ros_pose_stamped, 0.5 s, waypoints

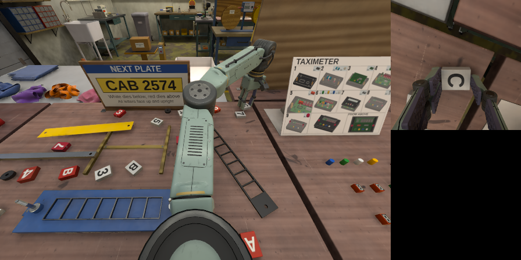R 826 -264 28, 0 0 -100, 35 -94 0, 46. Base. Head 0 45. Camera 237 0 422, 71 0 -71, 0 -100 0
pose: {position: {x: 0.8261, y: -0.2640, z: 0.0276}, orientation: {x: -0.984, y: -0.177, z: -0.002, w: 0.001}}
gripper: {position: 0.0456}
base: {forward: 0.0000, left: 0.0000, turn_left: 0.000}
head: {pan: -0.002, tilt: 0.783}

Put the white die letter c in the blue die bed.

pose: {position: {x: 0.8136, y: -0.2422, z: 0.0726}, orientation: {x: -0.981, y: -0.192, z: -0.001, w: 0.001}}
gripper: {position: 0.0347}
base: {forward: -0.0001, left: 0.0001, turn_left: 0.000}
